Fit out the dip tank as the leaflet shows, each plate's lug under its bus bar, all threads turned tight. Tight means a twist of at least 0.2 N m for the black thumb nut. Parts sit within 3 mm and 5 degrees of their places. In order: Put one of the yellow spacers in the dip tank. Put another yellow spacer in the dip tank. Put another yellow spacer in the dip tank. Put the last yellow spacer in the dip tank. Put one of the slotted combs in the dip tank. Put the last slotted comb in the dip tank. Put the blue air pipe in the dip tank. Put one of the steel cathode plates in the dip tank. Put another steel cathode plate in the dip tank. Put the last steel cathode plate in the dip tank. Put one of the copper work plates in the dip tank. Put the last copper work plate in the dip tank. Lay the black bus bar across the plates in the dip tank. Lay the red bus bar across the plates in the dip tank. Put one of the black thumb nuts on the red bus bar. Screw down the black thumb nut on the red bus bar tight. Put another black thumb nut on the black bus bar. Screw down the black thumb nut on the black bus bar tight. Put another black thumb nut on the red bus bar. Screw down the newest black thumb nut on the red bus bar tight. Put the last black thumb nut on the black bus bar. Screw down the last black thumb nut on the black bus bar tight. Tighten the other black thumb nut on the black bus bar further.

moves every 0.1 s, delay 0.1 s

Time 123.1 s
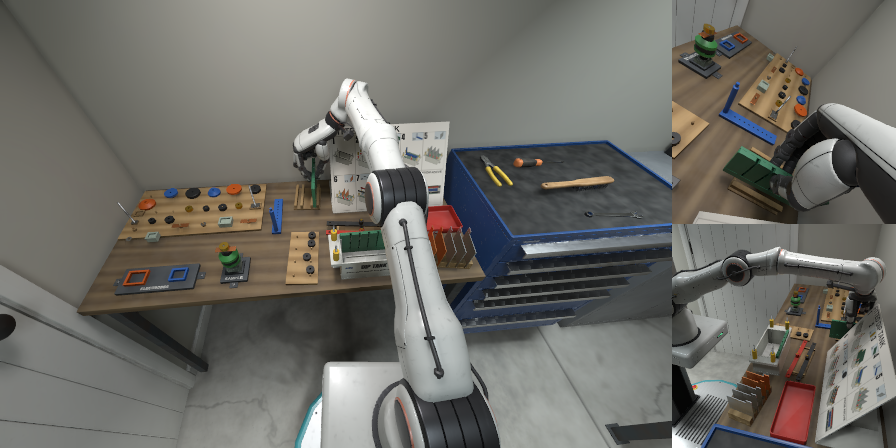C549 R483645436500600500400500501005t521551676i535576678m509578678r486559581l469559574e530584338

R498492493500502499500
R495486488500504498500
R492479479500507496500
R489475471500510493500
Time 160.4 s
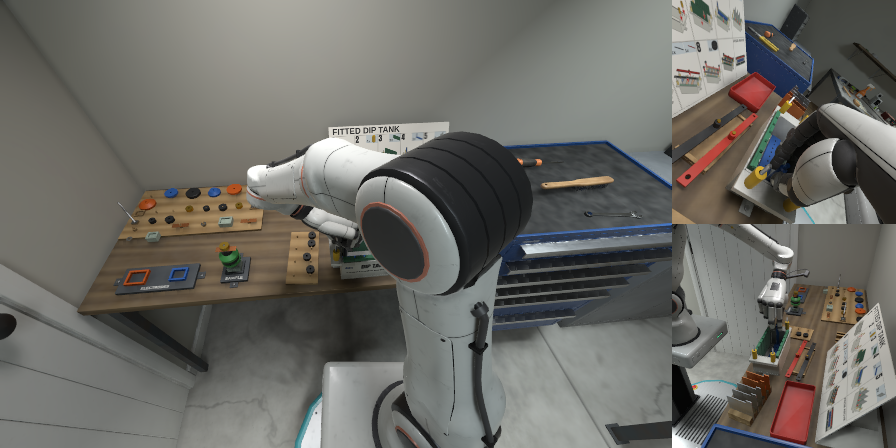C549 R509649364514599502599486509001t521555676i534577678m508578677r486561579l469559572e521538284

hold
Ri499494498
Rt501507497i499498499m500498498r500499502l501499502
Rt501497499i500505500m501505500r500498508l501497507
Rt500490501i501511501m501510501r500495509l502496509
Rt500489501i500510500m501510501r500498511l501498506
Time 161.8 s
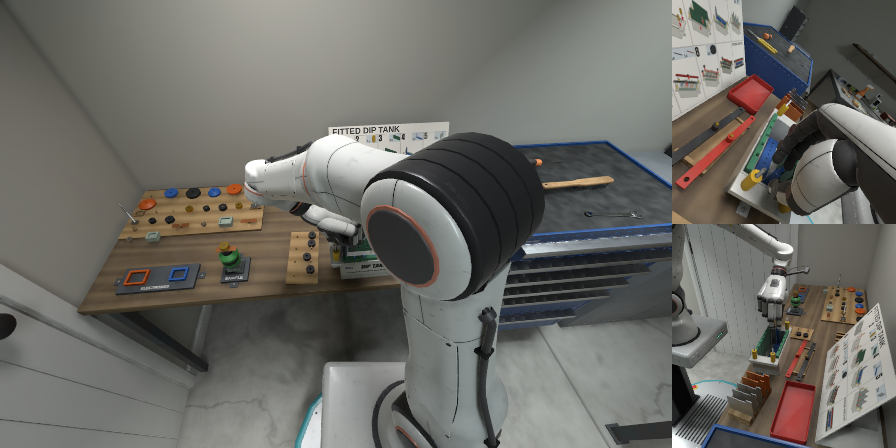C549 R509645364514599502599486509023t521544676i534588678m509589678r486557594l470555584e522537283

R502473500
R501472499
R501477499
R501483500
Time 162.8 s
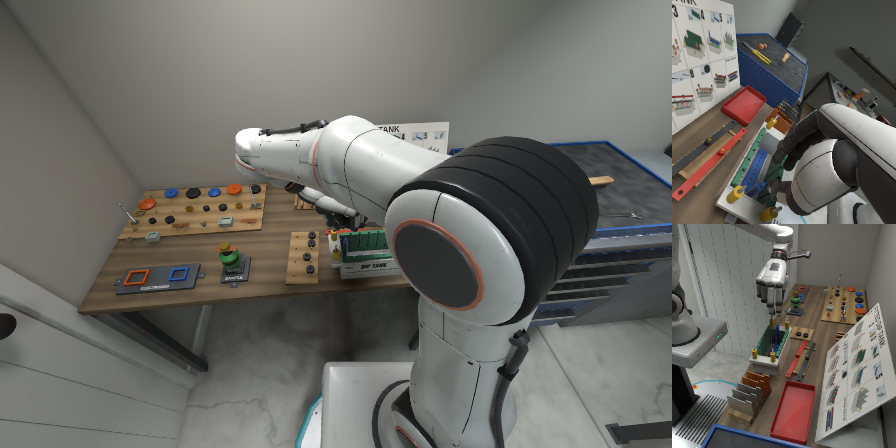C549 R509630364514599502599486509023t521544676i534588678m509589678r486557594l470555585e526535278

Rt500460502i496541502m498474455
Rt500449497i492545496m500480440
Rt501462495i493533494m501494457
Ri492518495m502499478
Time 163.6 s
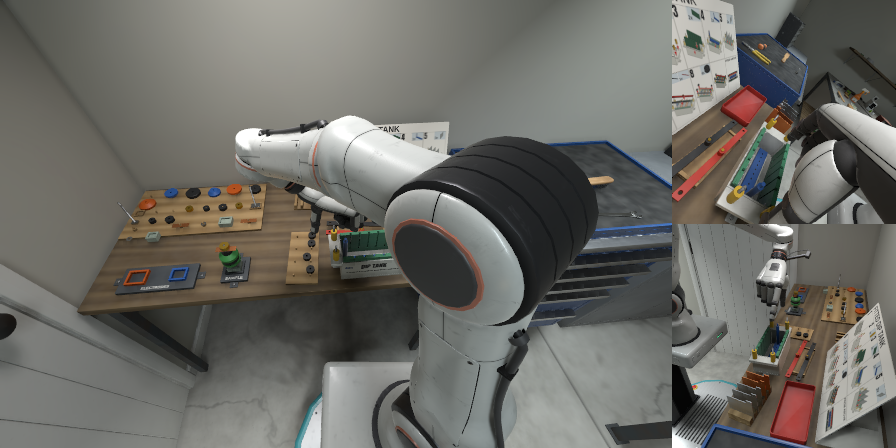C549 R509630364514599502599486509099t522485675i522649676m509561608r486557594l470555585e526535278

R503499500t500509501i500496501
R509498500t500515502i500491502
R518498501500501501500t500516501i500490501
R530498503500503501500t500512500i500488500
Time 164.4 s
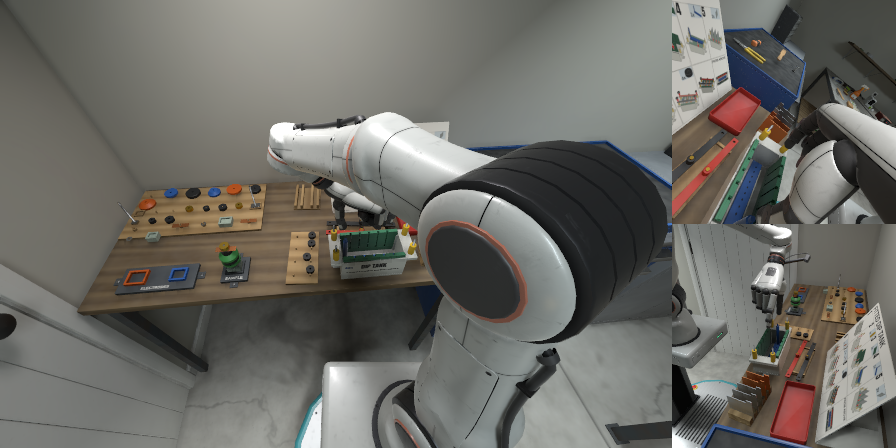C549 R525630366512599501599488505065t522508677i522628678m509562605r486557594l470555585e532534275

R543501502500504500500t500509500i500488500
R543501501501504500500t500509500i500488500
R543501500501503500500t500509500i500488500
R543501499500503500500t500509500i500488500
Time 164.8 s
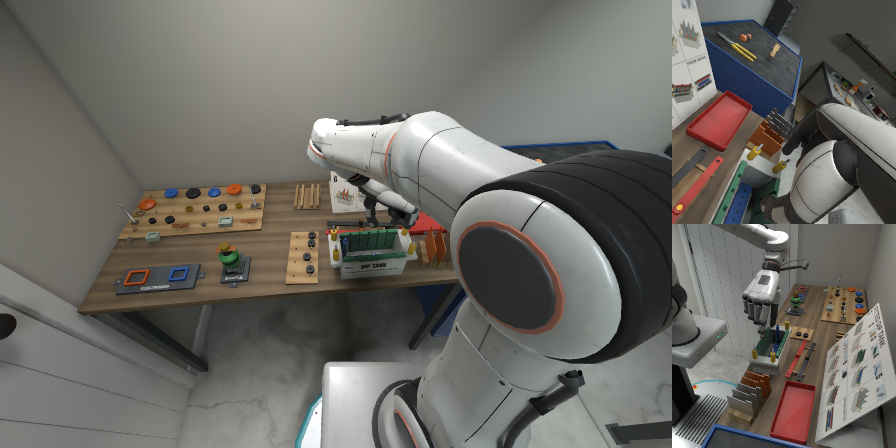C549 R543631367510600500600490500044t522521677i522612678m509562605r486557594l470555585e536533271

R543502499500504500500t500509500i500488500
R542502499500504500500t500510500i500488500
R542502498501504500500t500511500i500488500
R542502498501504500500t499511500i500488500
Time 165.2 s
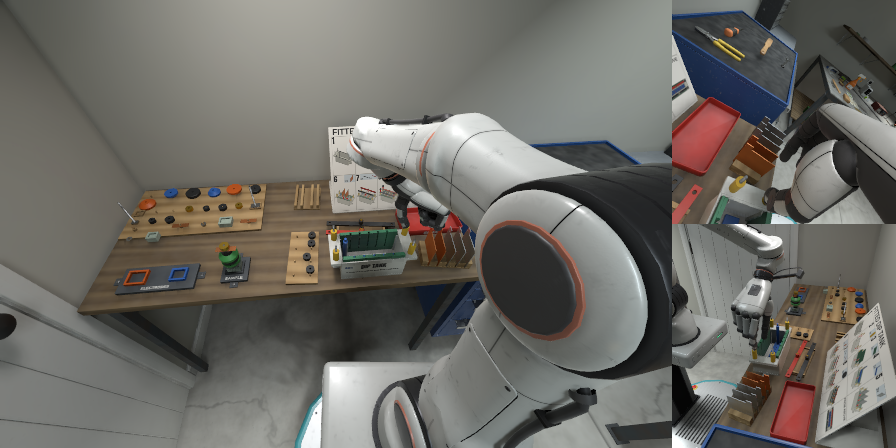C549 R561632366508600499600492495025t522533677i522597678m509562605r486557594l470555585e539533269

R542502497500503500500t500511500i501488500
R542502497500503500500t499511500i500494500
R543502497501504499500t500503500i500497500
R542502497501504499500t500504498i500494498m500500499r500500499l500500499
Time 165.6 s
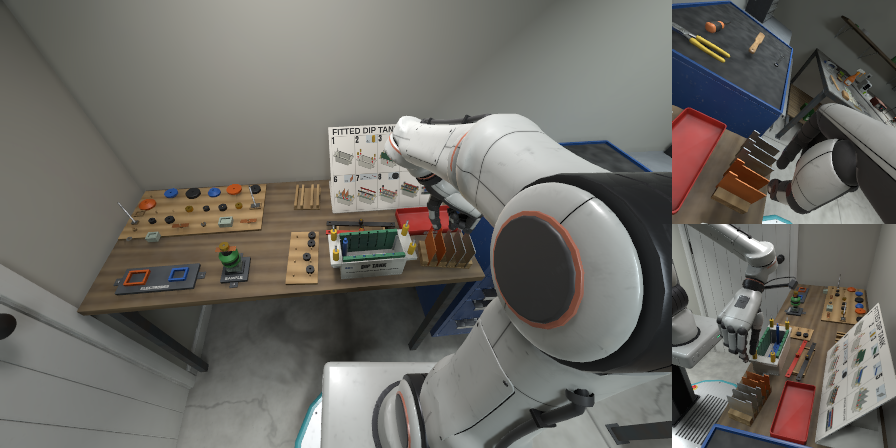C549 R579633365506600499599494490005t521546677i523584678m509562605r486557594l470555585e541532269

R541503497500504500500t500501500i500498500m500500501r499500500l501500500
R541505497500504500500t500504499i500497499m500499500
R535510498t501510497i501492497m500500497r500500497l501501498
R524518498501502499500t500500501i500501500m500501500r501500500l500501500
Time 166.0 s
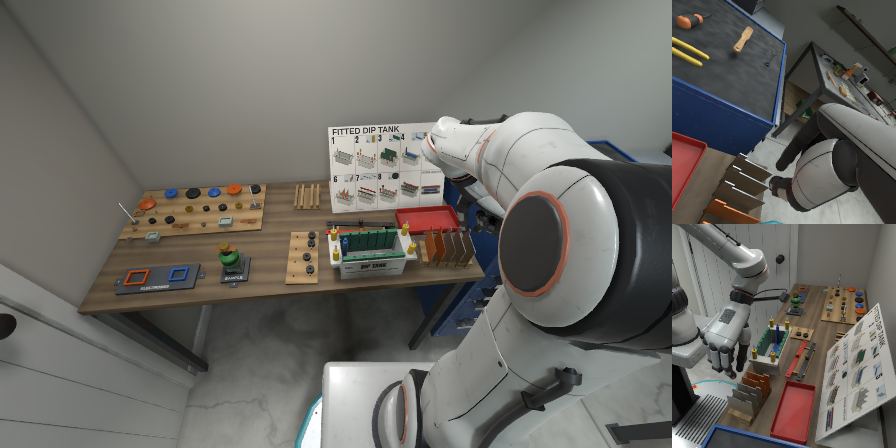C549 R597635364504600499599495484000t521550676i523581678m509562606r485557594l470555584e543533271

R512524499t500500501i500501500m500500501l500500501
R505523499t500505499i500496499m500500498r500500498l500500499
R501516499500500499500t500499500i499503501m500500501r499500501l500499501
R499508499t500503499i500501500m499500500r499500500l501500500
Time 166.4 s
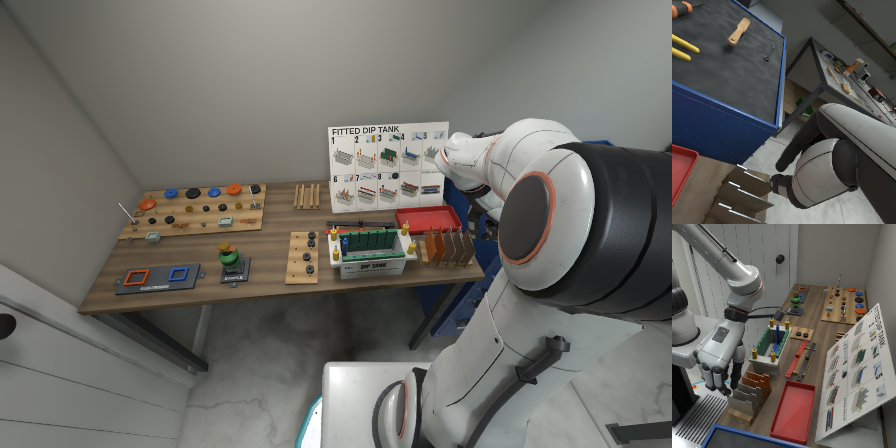C549 R604644363505600499598495482000t522553676i523578677m509562605r486557593l470556584e545534276

R499502500t499496501i499505502m500500502r500500502
Rt500498501
hold
hold
hold
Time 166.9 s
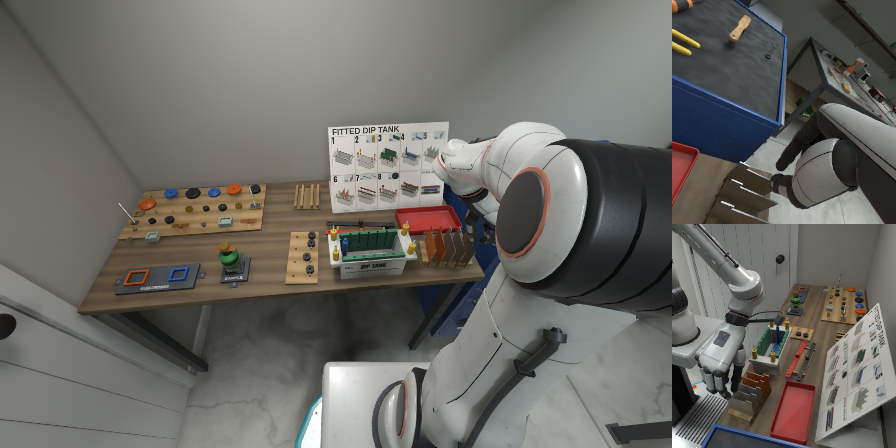C549 R604646363505600499598495482000t521552677i523581678m509562605r486557594l470556584e545534277

R499499499
hold
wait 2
R500506499
R500512498
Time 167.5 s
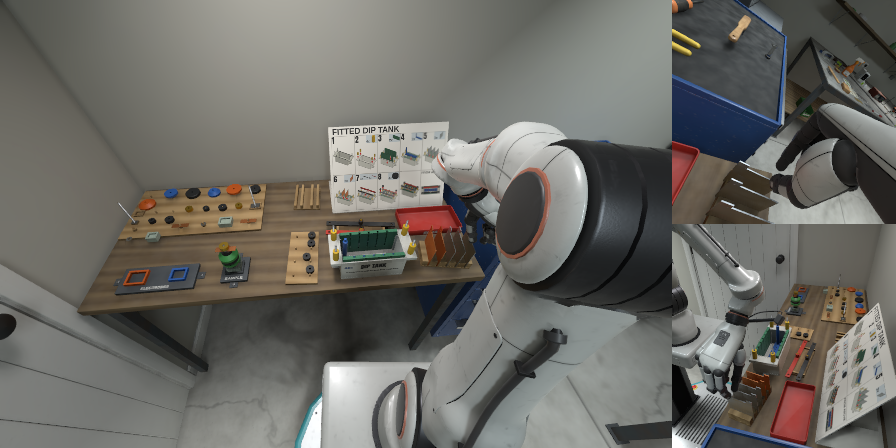C549 R604646363505600499598495482000t521552677i523581678m509562605r486557594l470556584e545534277

R500516498
R499516498
R499514498
R500511499
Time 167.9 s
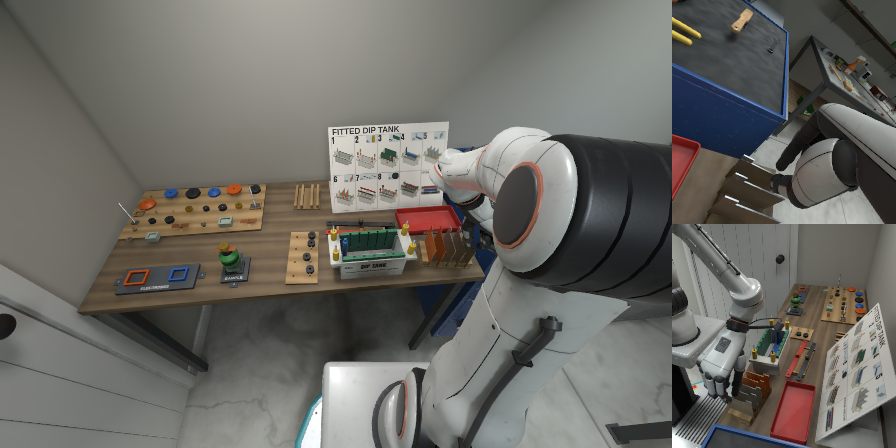C549 R604652363505600499598495482000t521552677i523581678m509562605r486557594l470556584e546535280

R500506499
hold
R500499500
Rt500503500i500497500
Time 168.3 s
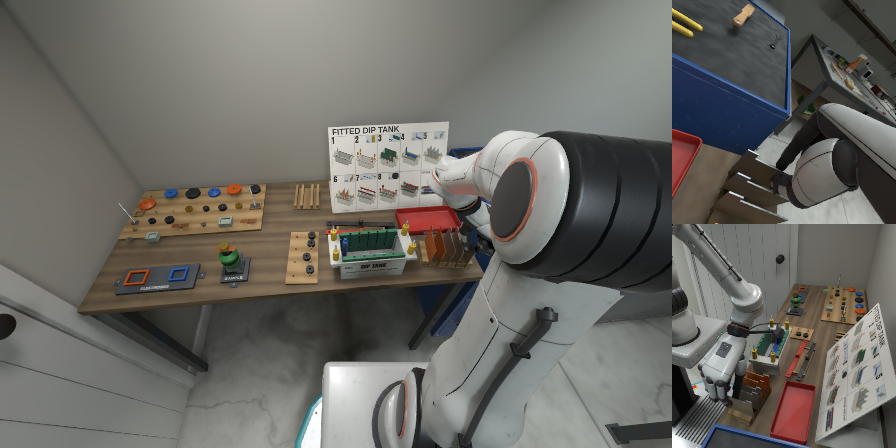C549 R604656363505600499598495482000t521552677i523581678m509562605r486557594l470556584e546535282

Rt500505500i501495500
Rt500505500i501495500
Rt500505500i501494500
R500498499t500503499i500497499
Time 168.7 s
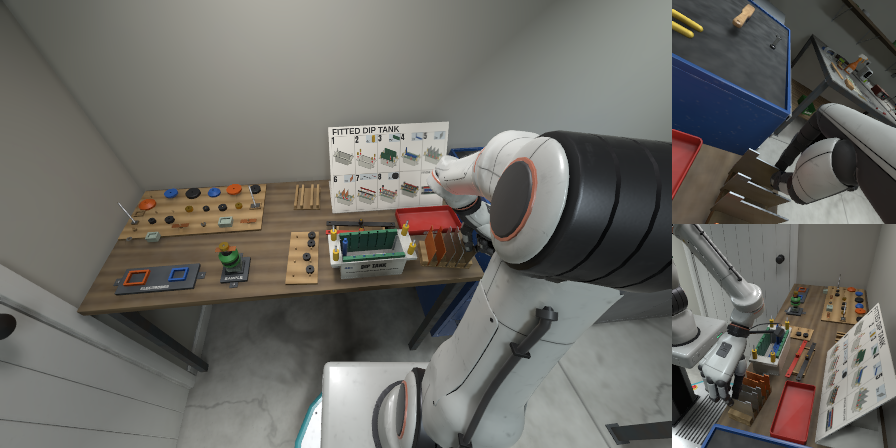C549 R604656363505600499598495482000t521556677i523577679m509562605r486557594l470556584e546535282

R500491499t501514495i502486494m500500497r500500497l500500498
R500484499t503525489i505474487m500499495r500500496l500500496
R500481499t504532486i506471485r500500496l501500496
R500483499m500500495r500500496l501501496
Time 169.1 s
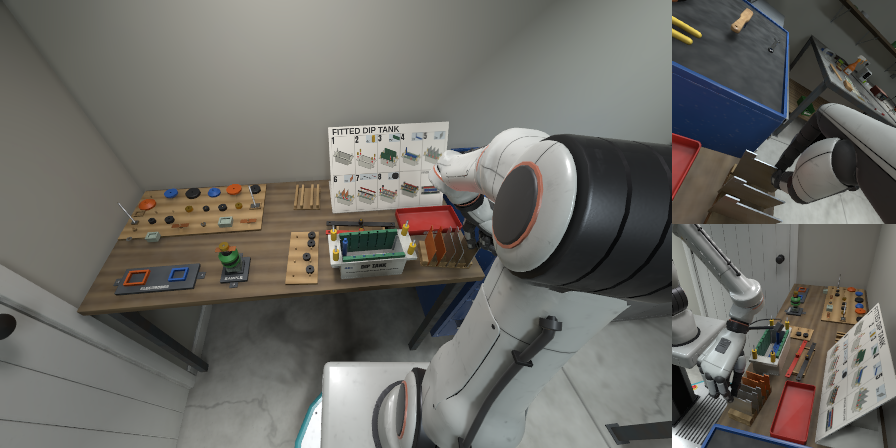C549 R604651363505600499598495482000t521558676i523575678m509562602r486557591l470556582e546535280

R500489500i506469486m500500495r500500496l501501496
Rr500501496
Rm500500496r500501496l500501497
Ri506469485m500500496r499501496l500501497
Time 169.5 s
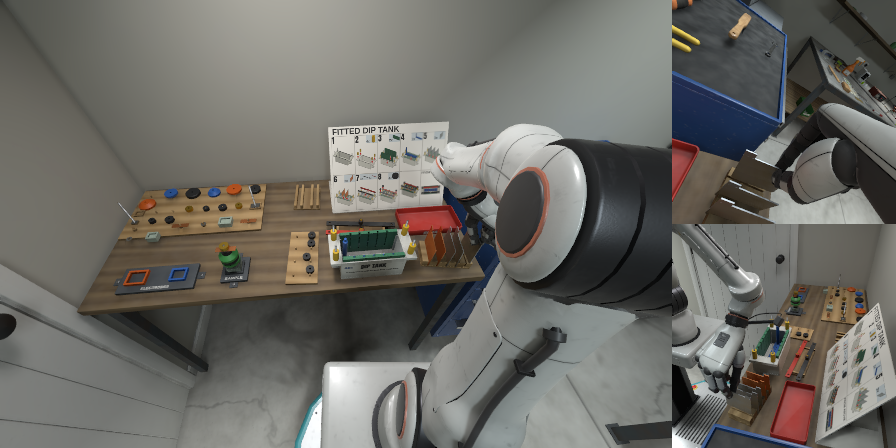C549 R604648363505600499598495482000t521559676i523575678m509561596r486557586l470557577e545534278

R500497499
R500489499m500501496r499501497l500501497
R500478500
R500463500
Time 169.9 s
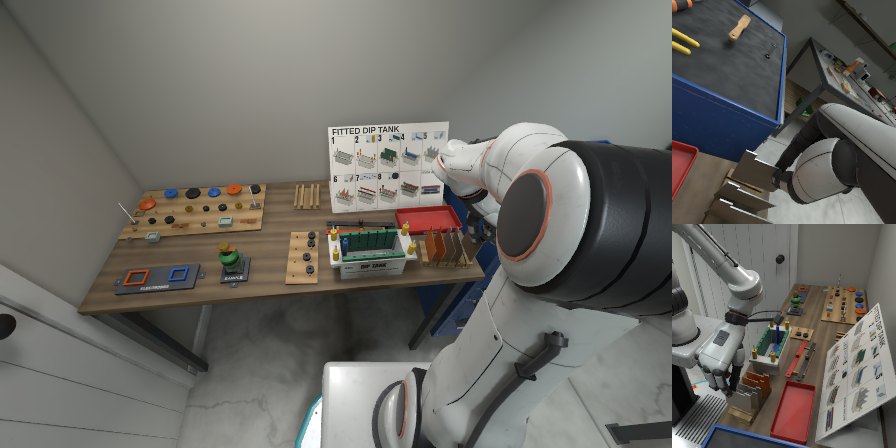C549 R604645363505600499598495482000t521559676i524575678m509562591r486558582l469558574e545534277

R499452500500499500500m500502498r500502498l500501499
R495446500500495500500
R489448500500489500500
R481459500501480500500
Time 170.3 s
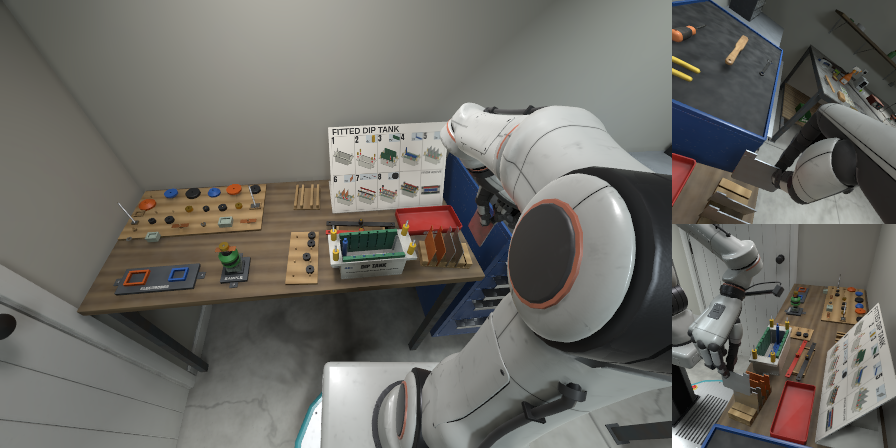C549 R602624363505600500599495487000t521559676i524575678m509564589r486560580l469559572e543532268

R475473500501472500500
R471486501501467500500
R468494501502465501500
R467499501502464501500
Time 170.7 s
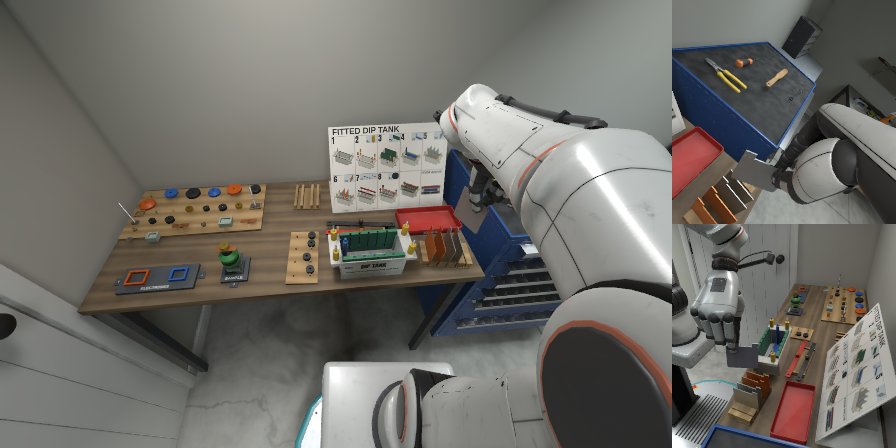C549 R591614364505600502595494530000t521559676i524575678m509565589r486560580l469560572e539532251

R467500501502464501500
R469501501502466502500
R470502501502467503500
R473503502502470503500
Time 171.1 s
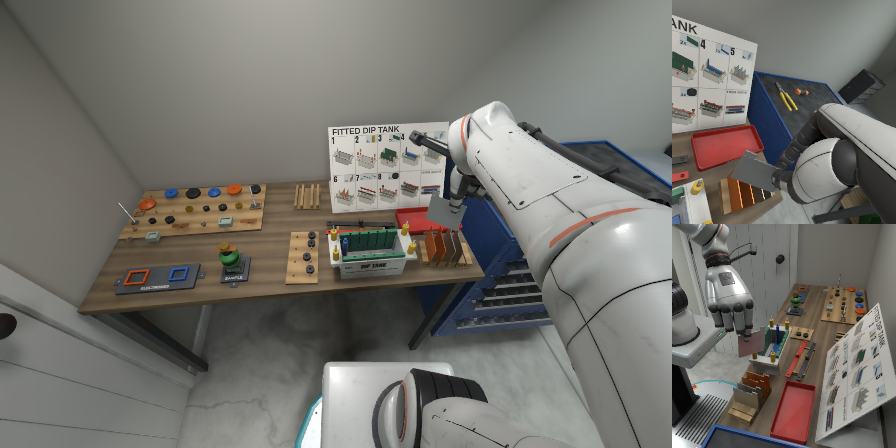C549 R577615365503600505567495574000t521559676i524575678m509565589r486560580l469560572e536535235

R477503502502474502500
R479503502502476502500
R478504502502476503500
R478505502501476503500
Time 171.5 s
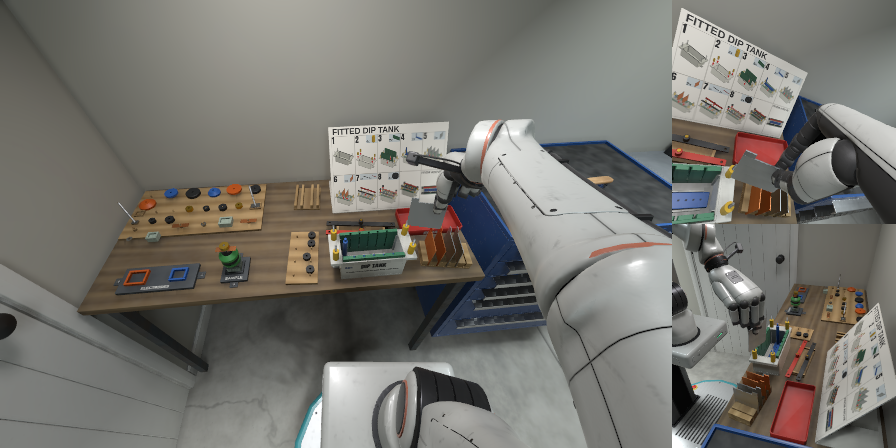C549 R566616366499600506533494594000t521559676i524575678m509565589r486560580l469560572e533537231

R479505502501476503500
R477505502501475503500
R475505502501473503500
R474506503501471503500
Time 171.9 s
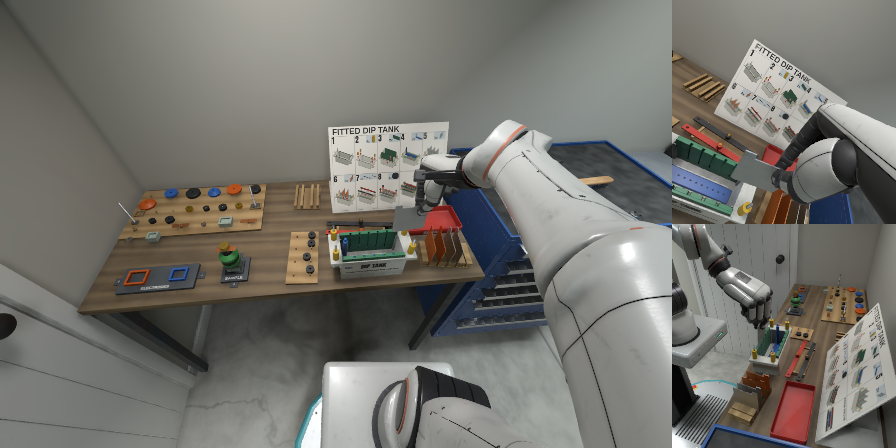C549 R555618367495600506495494600000t521559676i524575678m509565589r486560580l469560572e532536234

R471507504500468503500
R468508504499466504500
R466508504499464504500
R466509503499463504500
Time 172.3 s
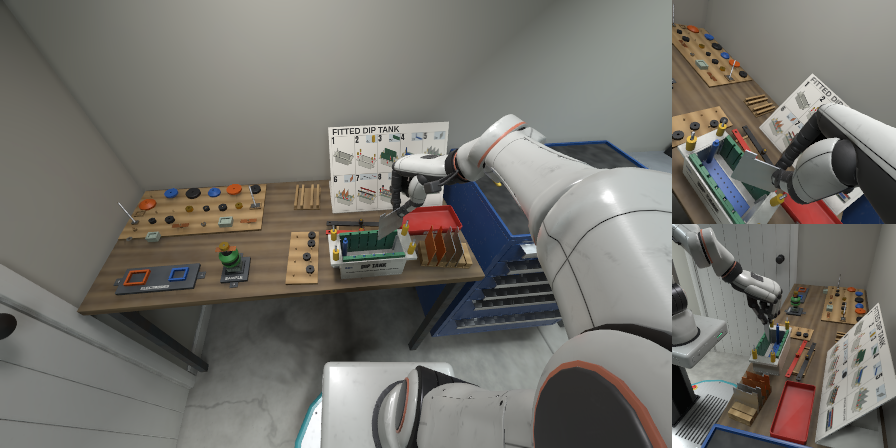C549 R542621368491600502448494585000t521559676i524575678m509565589r486560580l469560572e536533245

R466509503499464503500
R466509504498464503500
R465508504498464503500
R467508503498466503500
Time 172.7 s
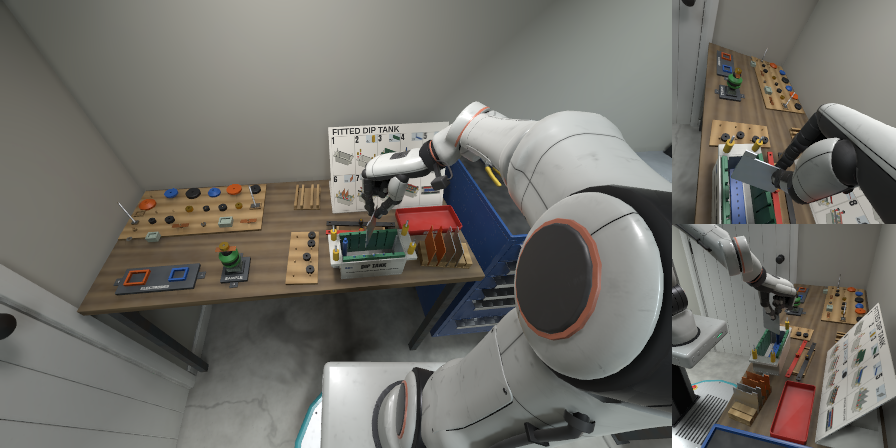C549 R527624369491599496411493545000t521559676i524575678m509565589r486560580l469559572e542532264

R472508502497471502500
R479509501497478502500
R487512500498487502500
R494513500499494501500
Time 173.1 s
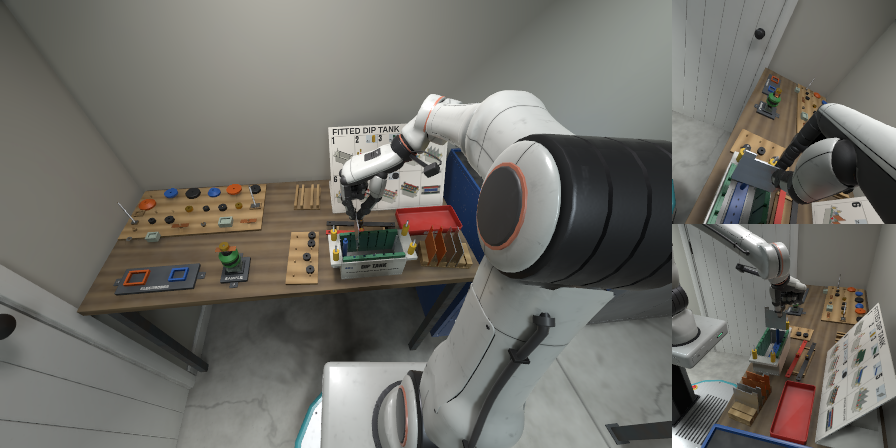C549 R516628370492599490401493508000t521559676i524575678m509565589r486560580l469560572e544535281

R498508499
hold
R501499498500500501500
hold
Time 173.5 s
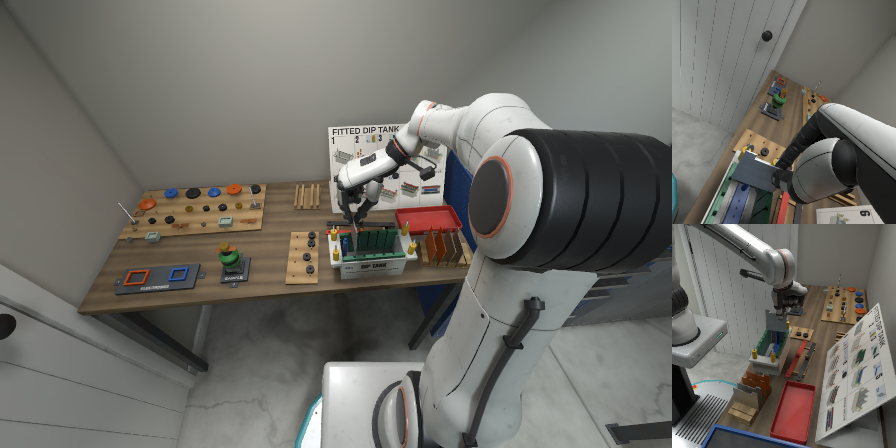C549 R515631370492599489400492504000t521559676i524575678m509565589r486560580l469559572e543536285

R501499499
hold
hold
hold
R501499499
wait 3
R499500499500501500500
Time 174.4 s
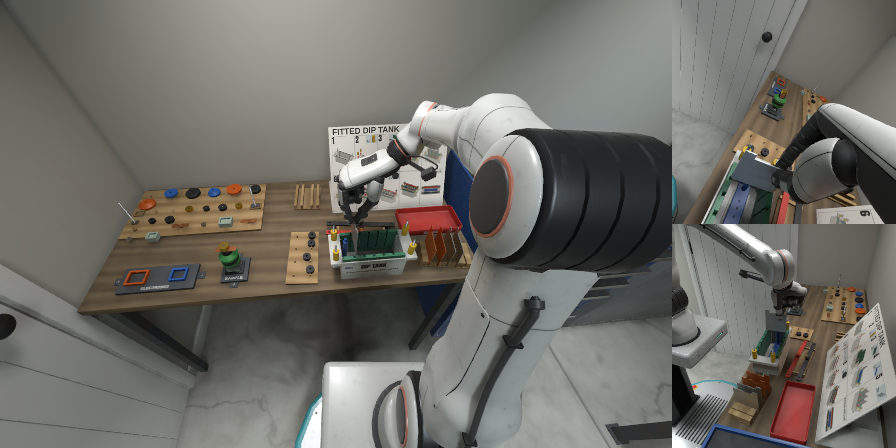C549 R515631370491599489400492504000t521559676i524575678m509565589r486560580l469559572e544536285

R498502498
R499503498
R500504499
R501505500t505529488i506469485r500501499
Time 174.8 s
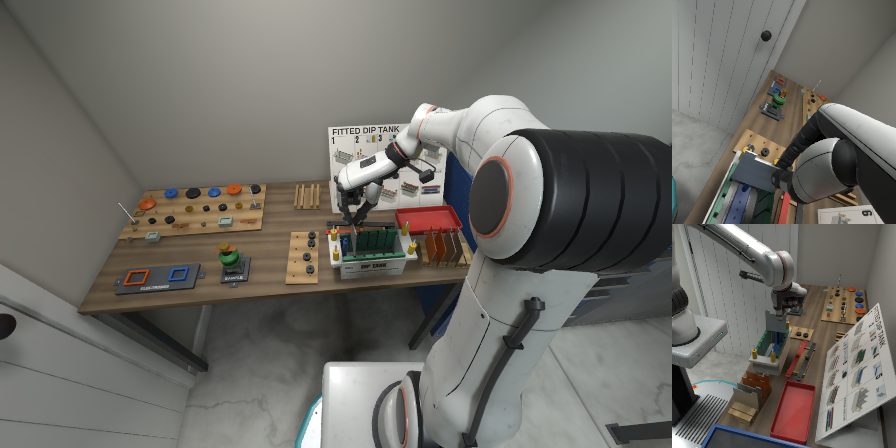C549 R515633370491599489400492505000t521559676i524575678m509565589r486560580l469559572e543536285

R501506499
R501509499
R501513499
R500520499
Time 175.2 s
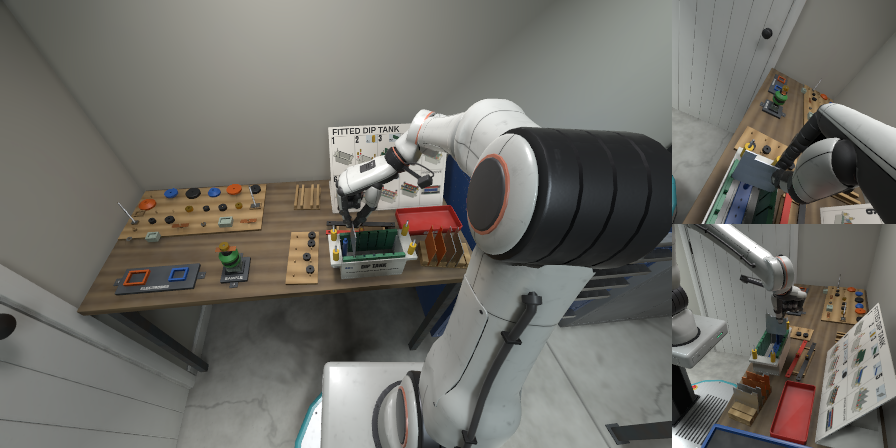C549 R515637370491599489400492505000t521558676i523575678m509565589r486561579l469560572e544536286

R500525499
R501525499
R501521499
R501515499
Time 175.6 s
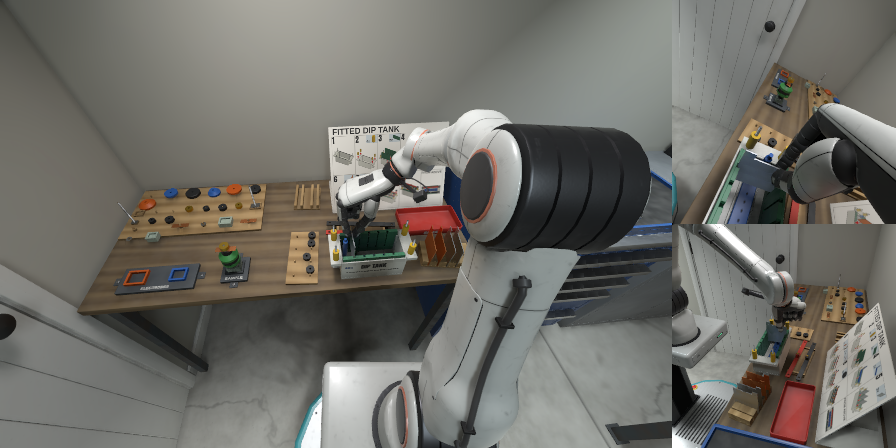C549 R515647370491599489400492505000t521558676i523575678m509565589r486561579l469560572e544538291

R500509499
R500503499
hold
hold
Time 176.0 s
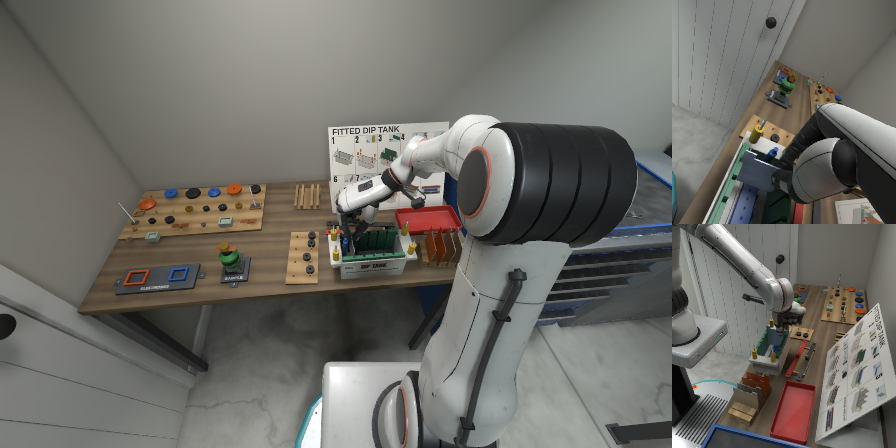C549 R515651370491599489400492505000t521558676i523575678m509565589r486561579l469560572e544539293

Rt504522492i505476490
Rt501508498i501492497
R501500499t500499500i500501500
Rt500499500i500501500
Rt500498500i500501500
Rt501498500i500502500
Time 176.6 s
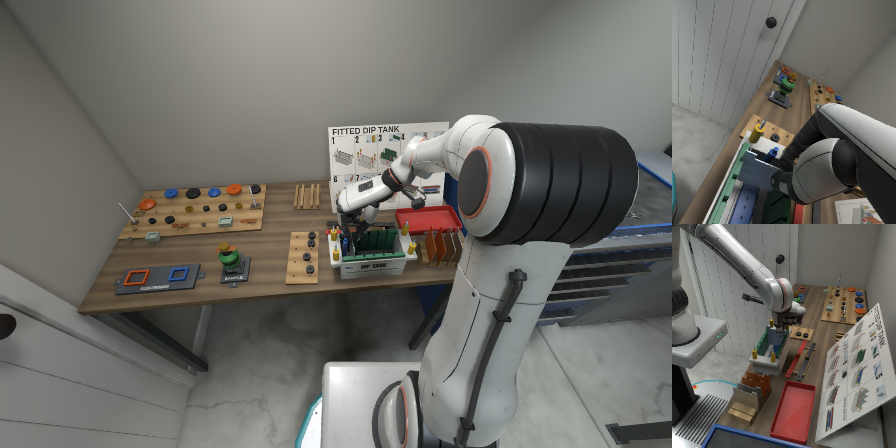C549 R515651370491599489400492505000t521556676i523577678m509565589r486561579l469560572e544539293

hold
R500499499t501499499i500502499
Rm500499502r500499501l500499501
Rt500499500i500502500m500497505r500499505l501497504
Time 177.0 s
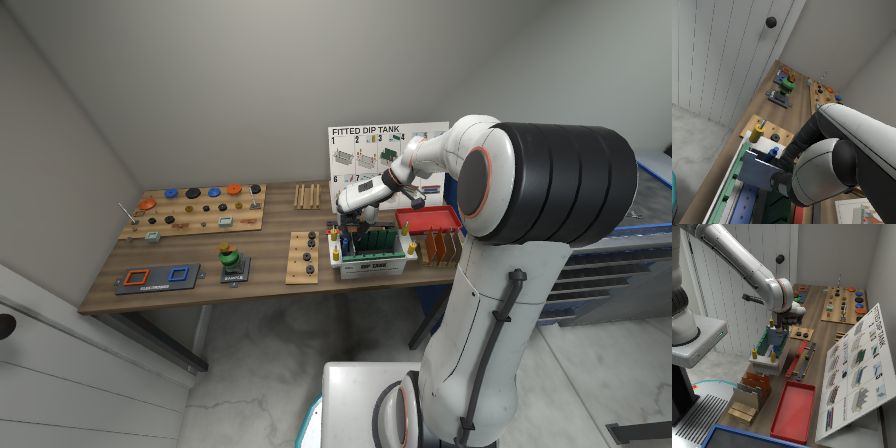C549 R515651370491599489400492505000t522555676i523578678m509565589r486561579l469559572e544539293

R501498499i499502501m500496508r500498505l502496506
R501490499m500500507r500498510l501498507
R501481499t500498500i500501500m500500505
R506473499i500501500m500500503r499500505l500500503
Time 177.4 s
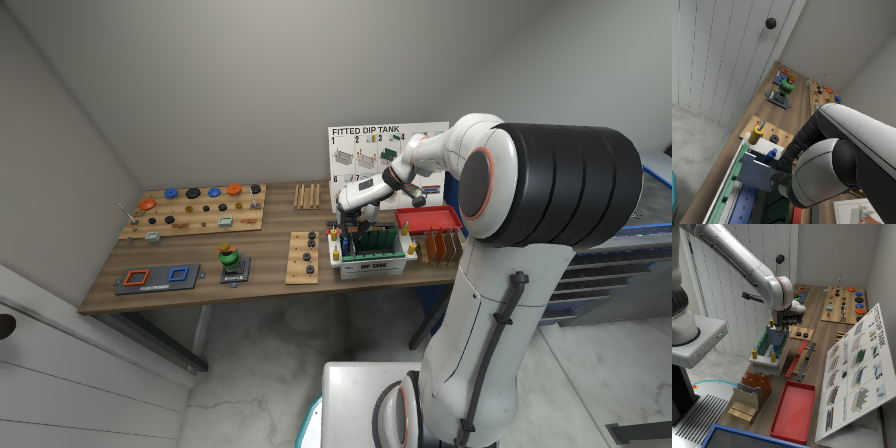C549 R515648370491599489400492505000t522553676i523580678m509562597r486558588l470556579e544538292

R514470499500501500500m500500503r500500503l500500502
R529475498501501500500m500500503r500500503l501500502
R543483497501501500500t500500501m500500503l501500503
R555488497501502500500m499500503
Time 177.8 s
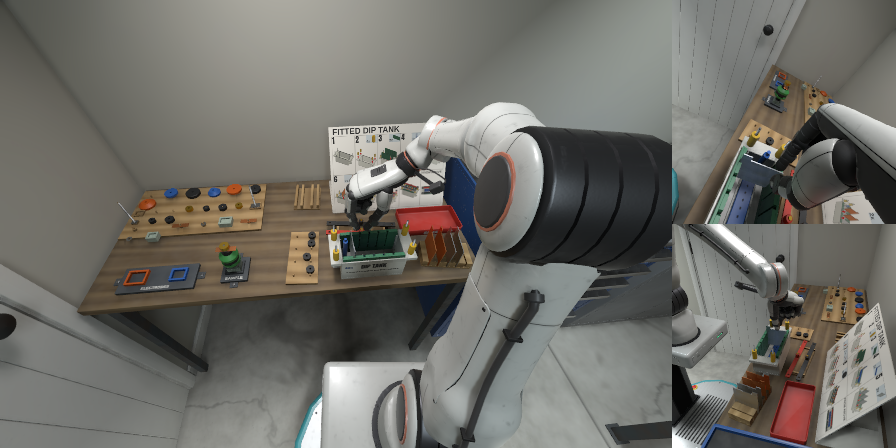C549 R521638370491599491401492506000t521552676i523581678m509562601r486558592l469556582e545536287

R562491497500502499500m499500503
R565495497500502499500m500500503
R565500498501502498500m500500502
R565505499502503498500
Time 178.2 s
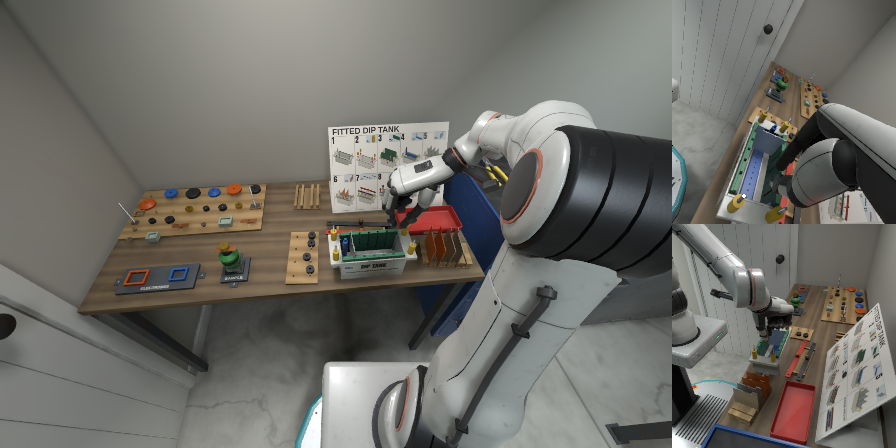C549 R550634369491599494401491509000t521552677i523581678m509561605r486558593l470556584e551537286

R564510499502503498500
R564515500502504497500
R561518501502504497500
R556518502502503497500
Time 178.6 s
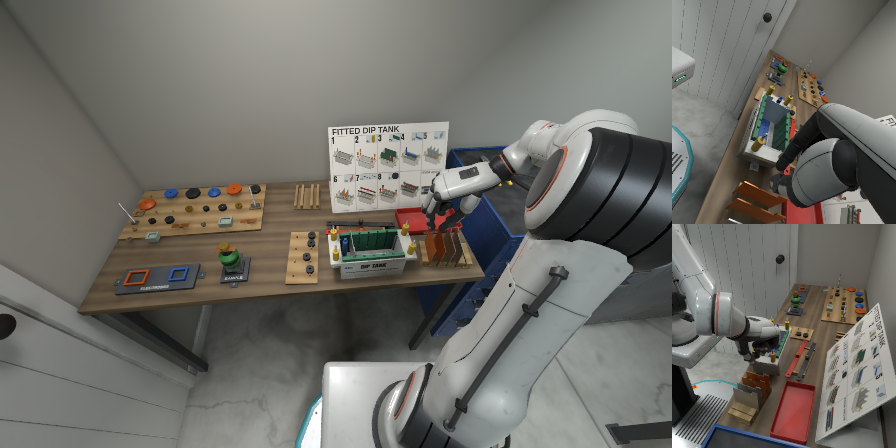C549 R577639369492600498401493515000t521552677i523581678m509562605r486558593l470556584e561540290

R548516501502503497500
R535512500
R521509500501501498500
R510505500
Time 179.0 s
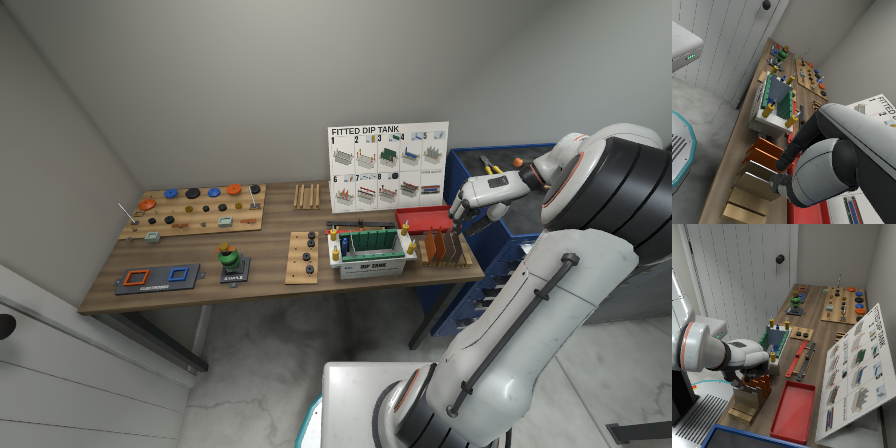C549 R594644369493600500402493518000t521552677i523581678m509562605r486558593l470556584e570545295

hold
hold
hold
hold
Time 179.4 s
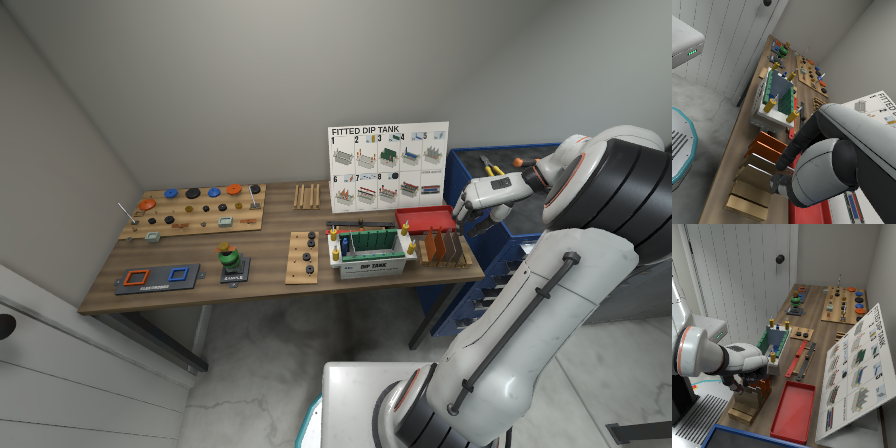C549 R597646370495600501402495519000t521552677i523581678m509562605r486558593l470556584e572546296

hold
R498500499
hold
hold
hold
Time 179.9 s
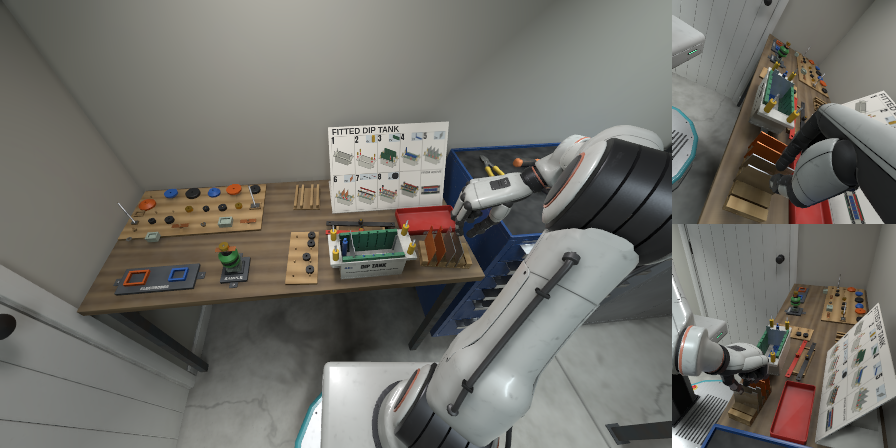C549 R597646370495600501402495518000t521552677i523581678m509562605r486558593l470556584e571546296

R497505499
R494511498
R494515498
R497516499501499500500
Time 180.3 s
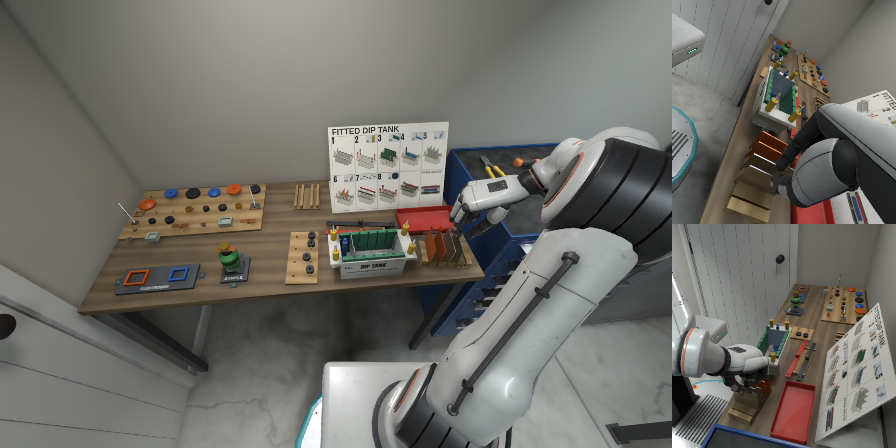C549 R595648369495600500402495518000t521552677i523581678m509562605r486558593l470556584e571546296

R499515499
R499511499
R499506499
hold
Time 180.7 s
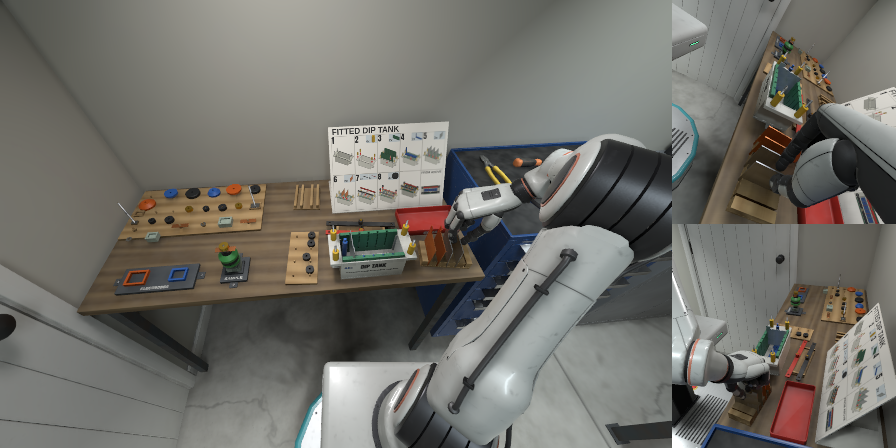C549 R595655369495600501402495517000t521552677i523580678m509562605r486558593l470556584e572547297

hold
Rt500504500i500499501
Rt500506500i500497501
Ri500496500
